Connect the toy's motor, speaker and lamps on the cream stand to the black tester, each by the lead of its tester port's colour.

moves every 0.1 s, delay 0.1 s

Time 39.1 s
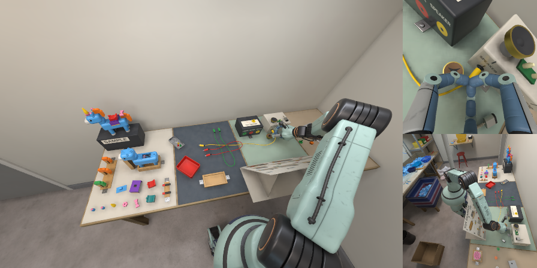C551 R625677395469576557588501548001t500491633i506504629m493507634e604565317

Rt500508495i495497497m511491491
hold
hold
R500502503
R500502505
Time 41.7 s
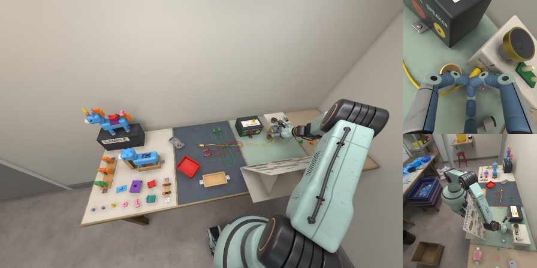C551 R625677396468576557588501548001t500491633i506503629m493507634e604566317

Rt500508495i496498497m510491490
Rt500501497i501501500m504495494
Rt500493499i508505502m494500497
Rt500489500i511507503m489503498
Rt500488501i512507504m488504500
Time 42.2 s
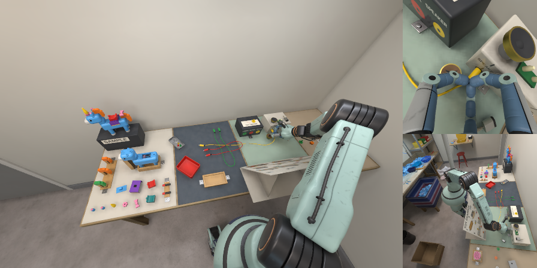C551 R625677396469576557588501548010t500486632i511506630m489507632e604566317

Rt500491501i510506504m493504501
Rt500496500
Rt500501500
Ri506503502
Ri506503503
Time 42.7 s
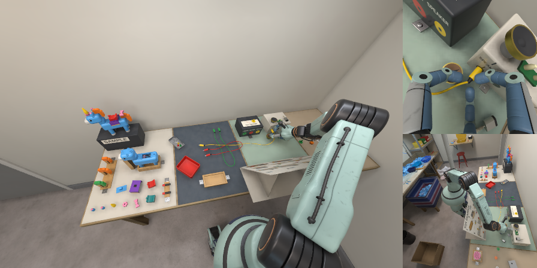C551 R625677396469576557588501548024t500479633i515509631m482511633e604566317

Ri507504503m500499500
hold
Ri508504503
R500498502
R500496501i508504504
R500492500500500499500i508504504
R499487500500501499500i508504504
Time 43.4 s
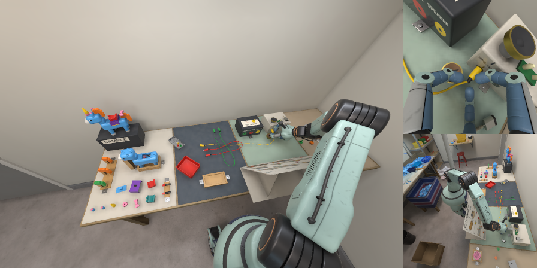C551 R625676395469576557588500548024t500479633i517510632m482510632e603565316

R495481500500501499500
R488476500501500498500
R479475502501499497500i505502501
R468478503500499496500i497498498
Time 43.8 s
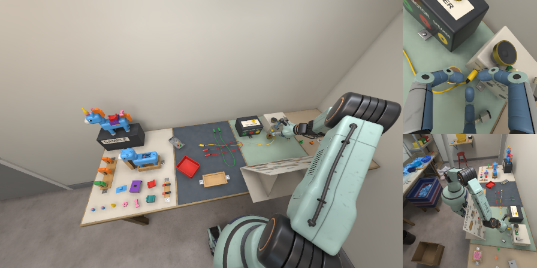C551 R622668395471576558588497547029t500479633i523513635m482510632e598555315

R459482504500498496500i495497498
R450488506499497496500i495497498
R445493507499496495500
R443497507499495495500
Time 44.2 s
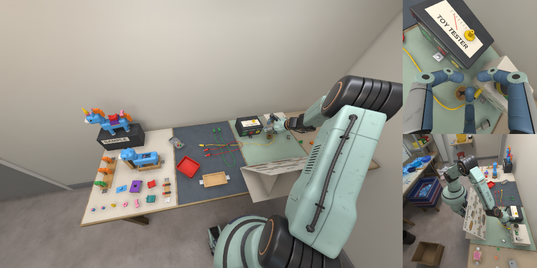C551 R603661398474578557586492550026t500479633i519511633m482510632e585545316

R441499507499494494500
R440499507499494494500
R441499507500494494500
R441501507500493494500
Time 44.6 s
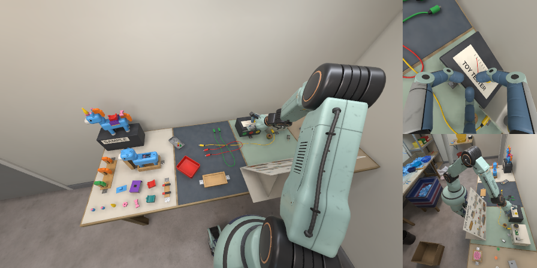C551 R577660401477581554581485557025t500479633i518510633m482510632e569540318

R442503507500493494500
R444506507500494494500
R447512507500494494500
R452519507499494495500
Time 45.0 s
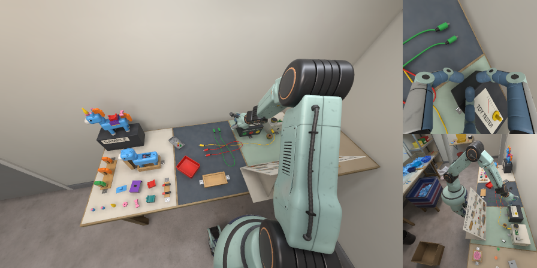C551 R552662404480583552573477564025t500479633i518510633m482510632e555541321

R459522507499495495500
R469525505499497496500
R478524505499498497500
R487519504
